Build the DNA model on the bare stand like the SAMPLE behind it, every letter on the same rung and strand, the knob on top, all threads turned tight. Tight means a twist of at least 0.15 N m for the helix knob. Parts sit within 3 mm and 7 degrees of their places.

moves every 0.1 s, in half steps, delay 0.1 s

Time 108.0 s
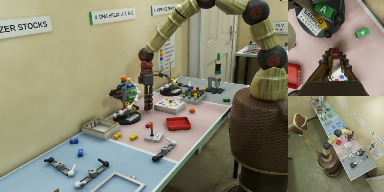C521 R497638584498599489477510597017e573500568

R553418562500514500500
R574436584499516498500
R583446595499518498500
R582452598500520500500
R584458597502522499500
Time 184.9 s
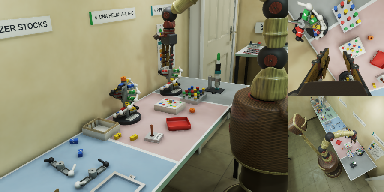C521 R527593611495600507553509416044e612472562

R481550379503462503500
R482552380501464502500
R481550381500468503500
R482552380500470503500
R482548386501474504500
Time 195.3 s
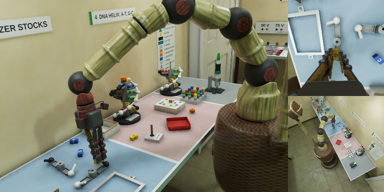C521 R448633454511599492420514559018e528507478

R504534502508502509500
R503530500
R501522502
R501514502
R501508502
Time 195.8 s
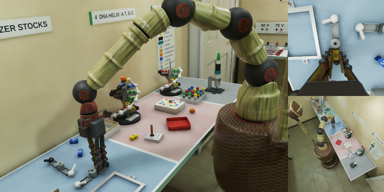C521 R448641454506600496420507560018e527509476

R504506502
hold
hold
R503500500500500500514
hold
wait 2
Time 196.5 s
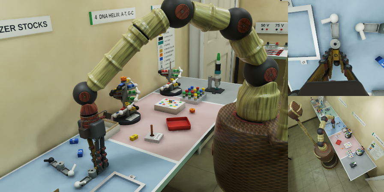C521 R448642454506600496420507560018e527510476

hold
hold
hold
hold
R503486503
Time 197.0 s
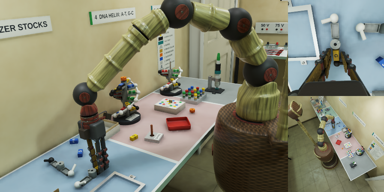C521 R448643454506600496420507560032e527510476

R499474506
R490450516498494501500
R477424532500484503500
R459408551501468504500
R445412568503450503500
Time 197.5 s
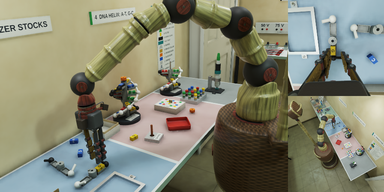C521 R445632458505600496416506554032e529506478

R436442580504438505500
R425480589502434506500
R429522584501436507500
R440554575501444507500
R458562553502456506500
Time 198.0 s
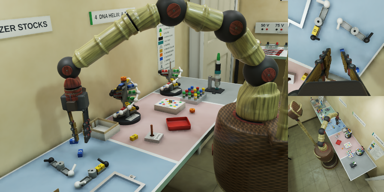C521 R427628479502600499400502500032e521512488

R478552530501474504500
R493532511501486504500
hold
hold
R503498500
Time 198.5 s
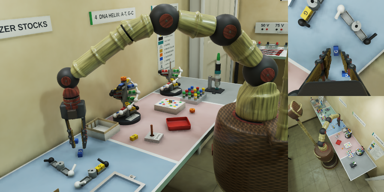C521 R423635483500600500401500487032e518517489

hold
hold
hold
R503506500
R503518500
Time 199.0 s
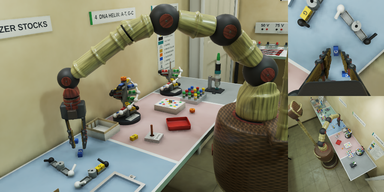C521 R423636483500600500401500487032e517517489

R503528500
R501528502
R501520502
R501512502
R503504500
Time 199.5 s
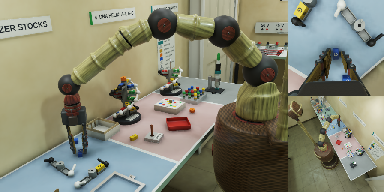C521 R423643483500600500401500487032e516520489

hold
hold
hold
R501496502500502500480
hold
hold
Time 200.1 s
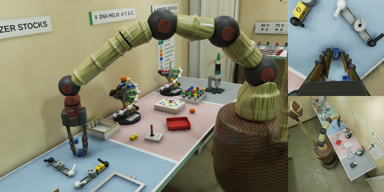C521 R423643482500600500401500488032e515521489

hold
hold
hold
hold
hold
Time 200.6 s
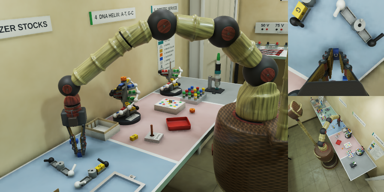C521 R423643482500600500401500488017e515521489

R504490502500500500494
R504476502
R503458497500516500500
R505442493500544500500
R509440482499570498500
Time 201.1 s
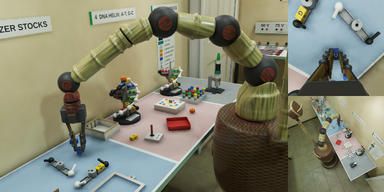C521 R423638482500600500400500495018e516519489

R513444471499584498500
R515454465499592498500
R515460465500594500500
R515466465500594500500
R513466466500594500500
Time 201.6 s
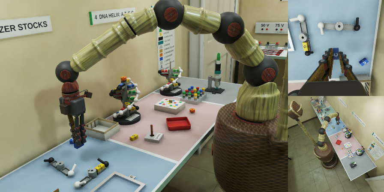C521 R426627475500600500423500564018e521512486

R515468467499596498500
R515472467499596498500
R513474466500596500500
R515478465500594500500
R515482465500594500500
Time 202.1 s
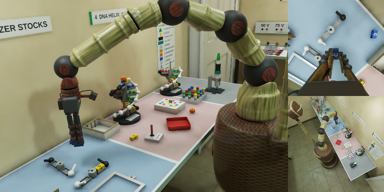C521 R429621466500600500495500600017e524508482

R517486463499594498500
R515490462499596498500
R515496462498596501500
R517502460500596500500
R517506460500594500500
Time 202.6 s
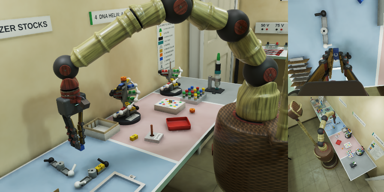C521 R432619456500600500569500572017e526506477

R514510460500594500500
R514516460498596501500
R515520462498596501500
R518524459500594500500
R517530460500590500500
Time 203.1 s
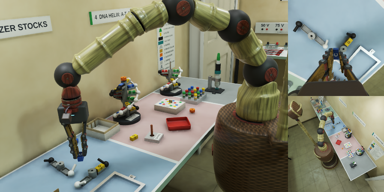C521 R435624446500600500600500498017e527507472

R515538465500584500500
R511538476498568501500
R507530487498548501500
R503516495498528501500
hold
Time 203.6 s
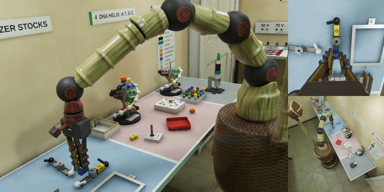C521 R437633439500600500582500443017e526511468

hold
hold
hold
R504510502
R505522503498500501500
R505532503
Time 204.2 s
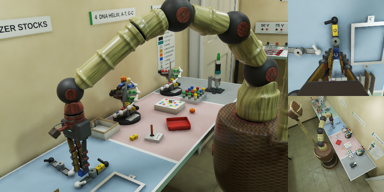C521 R438634439500600500581500441017e525512468

R503528503
R501522502
R501514502
R503506500
R504504502
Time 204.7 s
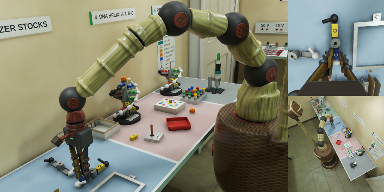C521 R438641439499600499581500441017e524515467

hold
hold
R504506502
R504508502
hold
hold
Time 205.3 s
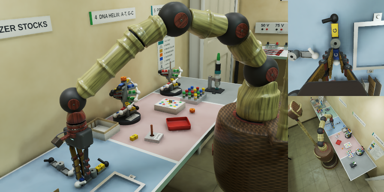C521 R438641439499600499581500441017e524516467

R504512502
R504514502
R504516502
hold
hold
R504518502
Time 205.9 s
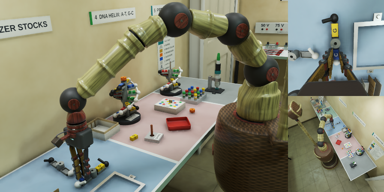C521 R438642439499600499581500441017e523516467

R504520502
R504520502
hold
hold
hold
R504518502
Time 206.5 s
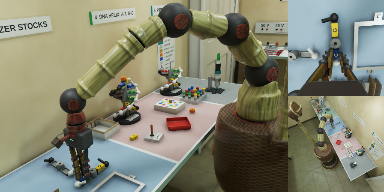C521 R438642439499600499581500441017e523517467

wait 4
R505514503
hold
hold
R504506502
R501498502
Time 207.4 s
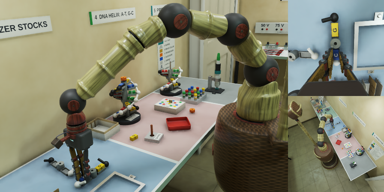C521 R438643439499600499581500441017e523517467

hold
R503496500
hold
hold
hold
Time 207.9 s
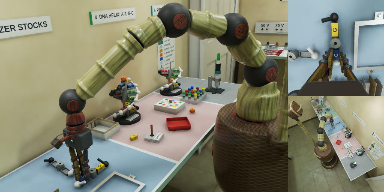C521 R437642438499600499581500441017e523516467

hold
R504496502
hold
hold
hold
R501496502498500501526
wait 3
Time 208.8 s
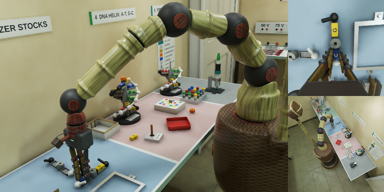C521 R438642438499600498581500441021e523516467

hold
hold
hold
hold
R508482506
R514460514
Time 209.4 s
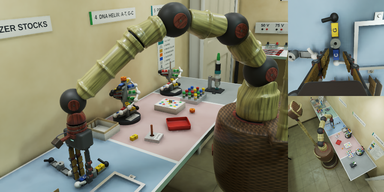C521 R438642438499600498581500441043e523516467

R524444529502500499500
R534448542
R531466542503502497500
R519484523
hold
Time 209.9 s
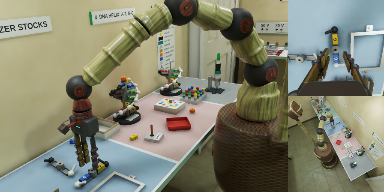C521 R443633445499600499581500441043e529506471

hold
hold
R501512502500498500500
R500528500
R500542500
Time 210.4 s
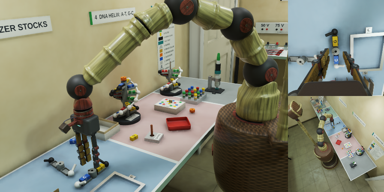C521 R443634446500600500581500441043e528508471

R500538500
R501528502
R504516502
hold
R503498500
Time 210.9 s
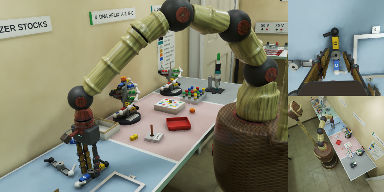C521 R443643446500600500581500441043e526512470

hold
hold
hold
R501496502500500500477
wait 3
R504496502
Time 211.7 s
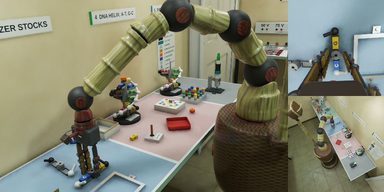C521 R443643446500600500581500441043e526512470

hold
hold
hold
hold
hold
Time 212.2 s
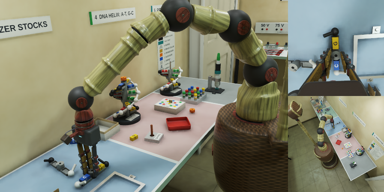C521 R443643446500600500581500441028e526512470

R501494502498500501490
R501482502
R501462502
R504428502500498500500
R509406508500494500500
R532410539500486500500
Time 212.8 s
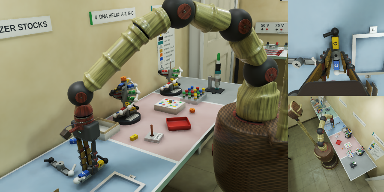C521 R443637446500600500581500442028e528508471

R556432575502478499500
R575454601500472497500
R579462606500468497500
R579470606502464499500
R579472606502462499500
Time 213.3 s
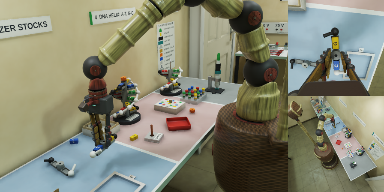C521 R456621463500600499591500458027e542492481

R579472606502460499500
R580472605502458499500
R579472606502456499500
R579472606502454499500
R579474606502452499500
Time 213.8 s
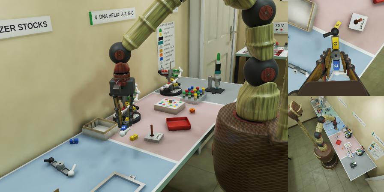C521 R477614491499600499600501496027e562479495

R579474606502450499500
R579474606502448499500
R577472607503448500500
R574472607504448499500
R571472610503448497500
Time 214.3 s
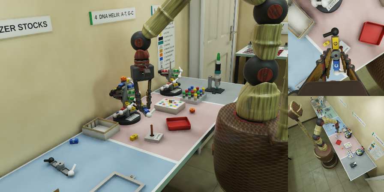C521 R494609515499600499594501534027e576474501

R565474612503446497500
R559474617502446499500
R556472619503446500500
R552472620502446499500
R546472623503446500500
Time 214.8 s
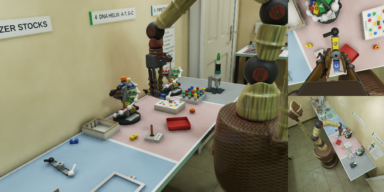C521 R511602545499600499566502575027e588470508

R540472625504446499500
R537472627504448499500
R534472627503448497500
R531474627502450499500
R527474628503450500500
